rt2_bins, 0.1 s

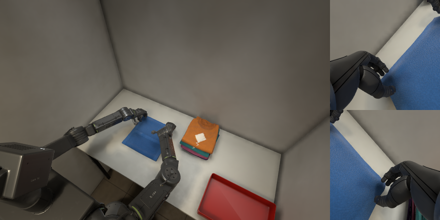R 698 -69 45, 13 3 -99, 97 20 13, 33, tips 13 17 105, 18 62 105, 3 62 105, -11 62 103, -23 64 92. L 701 140 46, 14 -3 -99, -97 21 -14, 32, tips 13 -17 104, 17 -62 105, 3 -62 105, -10 -62 102, -23 -64 92. Base. Camera 138 -367 1069, 54 31 -78, 49 -87 -1

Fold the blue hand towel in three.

0 128 128 128 128 128 128 151 128 128 128 128 128 128 128 128 128 128 128 128 128 128 128 128 128 128 128 128 128 153 128 128 128 128 128 128 128 128 128 128 128 128 128 128 128 138 128 128
